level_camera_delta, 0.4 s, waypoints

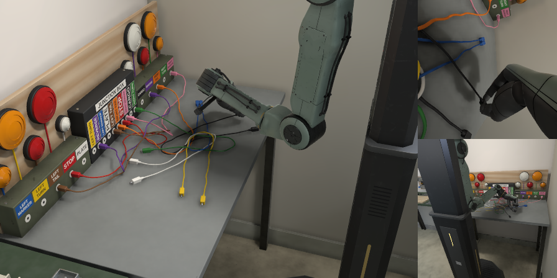R 98 831 1492, 63 77 15, -22 0 98, 1, tips 19 41 148, 22 68 150, 8 54 76, -14 52 68. Base. Camera 880, -1 54 84, 100 1 0

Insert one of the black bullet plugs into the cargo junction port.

R486493512500477500499t504519494i503482493m500499500r500499500 B500500500
